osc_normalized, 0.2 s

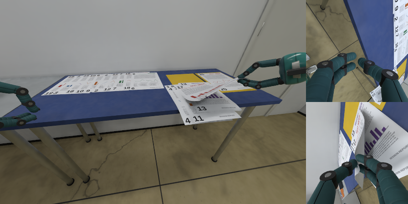R 569 -349 894, 65 57 -51, -37 -35 -86, 0, tips 0 -7 147, 12 5 148, -12 6 148. L 400 327 868, 49 -20 -85, 80 -28 53, 3, tips 0 10 145, 12 -10 147, -12 -10 147. Base. Head 0 35. Camera 196 0 1043, 82 0 -57, 0 -100 0

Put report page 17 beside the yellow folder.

[-0.098, -0.106, -0.227, -0.074, 0.081, -0.001, 1.00, 0.000, 0.000, 0.000, 0.000, 0.000, 0.000, 0.000, 0.000, 0.000, 0.000, 0.000, 0.000, 0.000, 0.000, 0.000, 0.96, 0.000, 0.000, 0.000, 0.000, 0.000, 0.000, 0.000, 0.000, 0.000, 0.000, 0.000, 0.000, 0.000, 0.000]
